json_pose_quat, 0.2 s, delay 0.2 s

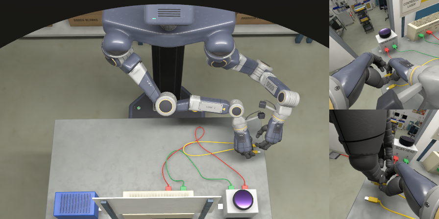R 424 385 57, 13 41 -90, 99 -9 11, 7, tips 15 34 124, 23 57 125, 6 55 125, -10 40 62, -21 39 57. L 399 400 149, 0 -37 -93, -100 0 0, 21, tips 15 -29 124, 24 -65 125, 6 -65 125, -10 -40 66, -22 -39 60. Base. Camera 1004 -3 1866, -40 0 -92, -1 100 0
{"right": {"position": [0.424, 0.385, 0.057], "rotation": [0.108, -0.712, -0.665, -0.195], "gripper": 0.007, "thumb": [0.015, 0.034, 0.124], "index": [0.023, 0.057, 0.125], "middle": [0.006, 0.055, 0.125], "ring": [-0.010, 0.040, 0.062], "little": [-0.021, 0.039, 0.057]}, "left": {"position": [0.399, 0.400, 0.149], "rotation": [0.135, 0.695, -0.694, 0.134], "gripper": 0.021, "thumb": [0.015, -0.029, 0.124], "index": [0.024, -0.065, 0.125], "middle": [0.006, -0.065, 0.125], "ring": [-0.010, -0.040, 0.066], "little": [-0.022, -0.039, 0.060]}, "base": [0.000, 0.000, 0.000]}

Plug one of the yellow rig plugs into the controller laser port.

{"right": {"position": [0.423, 0.382, 0.073], "rotation": [0.108, -0.713, -0.666, -0.194], "gripper": 0.000, "thumb": [0.016, 0.047, 0.120], "index": [0.023, 0.051, 0.123], "middle": [0.006, 0.049, 0.123], "ring": [-0.010, 0.040, 0.058], "little": [-0.021, 0.039, 0.053]}, "left": {"position": [0.399, 0.400, 0.148], "rotation": [0.135, 0.695, -0.694, 0.133], "thumb": [0.015, -0.029, 0.125], "little": [-0.021, -0.039, 0.059]}}
